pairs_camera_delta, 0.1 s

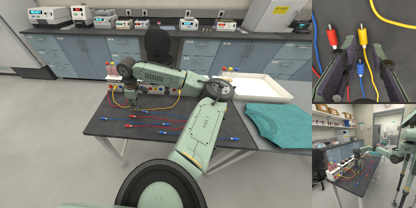R -122 10 626, 0 68 73, 16 -72 67, 24. Base. Head 5 47. Camera 510, 0 -68 -73

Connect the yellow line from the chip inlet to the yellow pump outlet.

position x=+0 y=+11 z=+11 rotation rx=+0.0 ry=-3.5 rz=-3.7 | base forward=+0 left=+0 turn_left=+0.0
